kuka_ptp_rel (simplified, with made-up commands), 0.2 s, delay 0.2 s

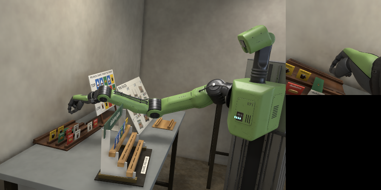R joints 39 54 63 -63 50, 554 -727 128, 24 -38 -89, 31 -84 44, 0, tips 21 48 121, 21 61 126, 5 35 76, -9 33 67. Torso joints 567. Base. Camera 1143 457 552, -66 -72 -23, -74 66 7

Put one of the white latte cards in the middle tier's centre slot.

PTP_REL {A1 -0.35, A2 0.00, A3 -0.14, A4 0.48, A5 -0.03}
